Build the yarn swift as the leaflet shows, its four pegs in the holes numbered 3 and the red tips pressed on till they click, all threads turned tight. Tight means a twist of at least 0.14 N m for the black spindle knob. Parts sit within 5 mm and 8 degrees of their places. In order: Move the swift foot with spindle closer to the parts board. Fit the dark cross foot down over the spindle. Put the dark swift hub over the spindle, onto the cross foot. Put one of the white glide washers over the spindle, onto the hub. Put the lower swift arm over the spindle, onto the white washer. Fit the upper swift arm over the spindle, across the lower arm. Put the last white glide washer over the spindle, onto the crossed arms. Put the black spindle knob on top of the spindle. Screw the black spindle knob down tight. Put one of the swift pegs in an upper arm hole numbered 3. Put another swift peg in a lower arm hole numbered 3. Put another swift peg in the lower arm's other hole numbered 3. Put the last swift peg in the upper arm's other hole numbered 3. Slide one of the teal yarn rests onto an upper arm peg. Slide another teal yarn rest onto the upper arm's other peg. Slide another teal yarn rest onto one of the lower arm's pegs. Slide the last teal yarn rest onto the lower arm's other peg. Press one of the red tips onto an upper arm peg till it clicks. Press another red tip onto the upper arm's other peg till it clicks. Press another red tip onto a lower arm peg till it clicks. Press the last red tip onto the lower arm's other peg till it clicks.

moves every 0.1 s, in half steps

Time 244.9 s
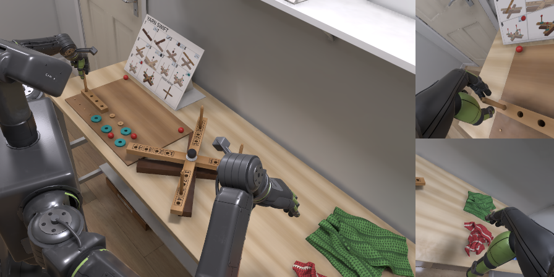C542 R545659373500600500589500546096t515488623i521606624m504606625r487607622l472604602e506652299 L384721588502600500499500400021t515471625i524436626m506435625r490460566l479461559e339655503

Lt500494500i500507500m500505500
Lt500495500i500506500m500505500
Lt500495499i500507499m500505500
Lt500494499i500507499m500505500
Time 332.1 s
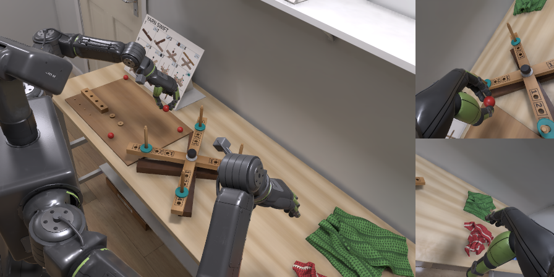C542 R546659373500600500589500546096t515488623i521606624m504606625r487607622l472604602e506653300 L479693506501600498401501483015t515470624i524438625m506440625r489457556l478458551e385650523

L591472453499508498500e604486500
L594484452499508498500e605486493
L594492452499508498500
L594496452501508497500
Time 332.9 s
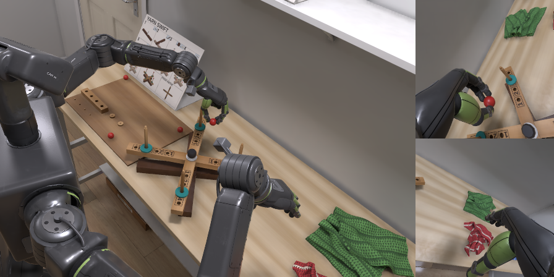C542 R546659373500600500589500546096t515488623i521606624m504606625r487607622l472604602e506653300 L521688487501600497400501495015t515470624i524438625m506440625r489457556l478458551e429648515

L593500453500510496500e589500445
L588504457498508496500e580504441
Re502498499 L580512463499506498500e575510439
L558518473e558514449
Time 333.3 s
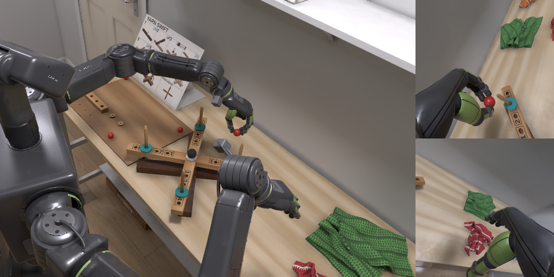C542 R546660372500600500589500546096t515488623i521606624m504606625r487607622l472604602e506653300 L543689476502600496400502501015t515469624i524438625m506440625r489457556l478458551e446649502

L536518483500502496500e533508467
Re502504504 L514522496
L501510502
hold
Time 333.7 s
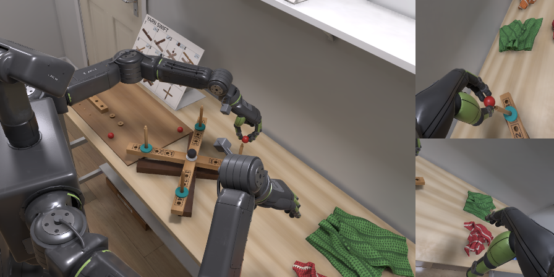C542 R546659373500600500589499546096t515488623i521606624m504606625r487607622l472604602e506652299 L549692474503600497400503502015t515469624i524438625m506440625r489457556l478458551e450649498

hold
hold
hold
hold
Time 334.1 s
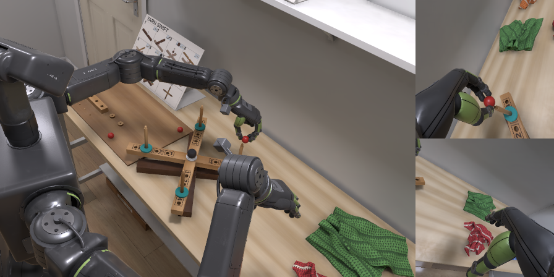C542 R546659372500600500589500546096t515488623i521606624m504606625r487607622l472604602e506652299 L549693474503600497400503502015t515469624i524438625m506440625r489457556l478458551e450649498

hold
L495496503
hold
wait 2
L498506501
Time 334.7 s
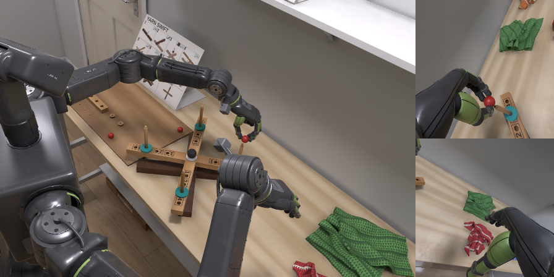C542 R546659372500600500589500546096t515488623i521606624m504606625r487607622l472604602e506652299 L549693474503600497400504502015t515469624i524438625m506440625r489457556l478458551e450649498

L496514502
L496516502
L496512502
L496512502
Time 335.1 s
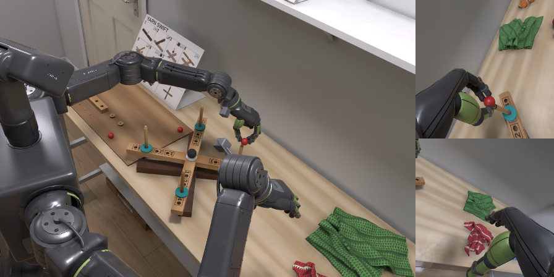C542 R546659372500600500589500546096t515488623i521606624m504606625r487607622l472604602e506652299 L549695474503600497400504502015t515469624i524438625m506440625r489457556l478458551e450651498

L497512499t501488497i499509497
L497514499
L498512501
L498510501
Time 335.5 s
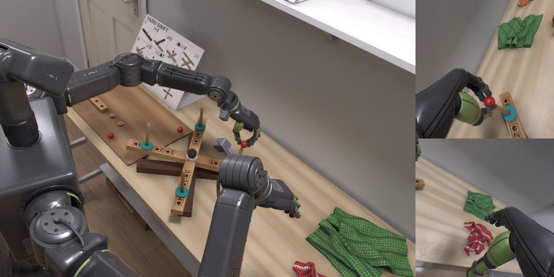C542 R546659372500600500589500546096t515488623i521606624m504606625r487607622l472604602e506652299 L549699474504600497400504502015t514469624i524438625m506440625r489457556l478458551e450653498

L498508501
L495508503
L493508503
L490508502
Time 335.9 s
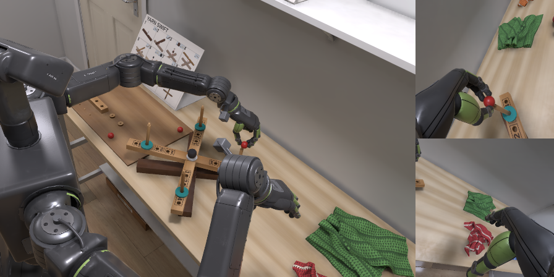C542 R546659372500600500589500546096t515488623i521606624m504606625r487607622l472604602e506652299 L549699474504600496400504502015t514469624i524438625m506440625r489457556l478458551e450653498

L488508503
L488506503
L489508505
L491510504
